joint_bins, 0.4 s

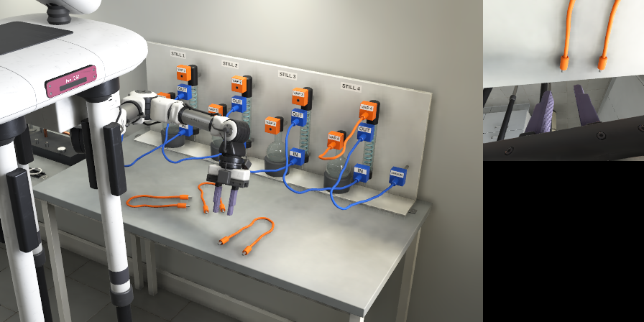R joints -25 81 94 126 -103 -84 69, 451 -255 102, -40 -7 -91, 18 -98 -1, 32. Torso joints 678. Base. Camera -814 -1066 999, 77 46 -44, 51 -86 1

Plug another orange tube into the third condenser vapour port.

144 120 137 110 129 112 184 74 128 128 128 128
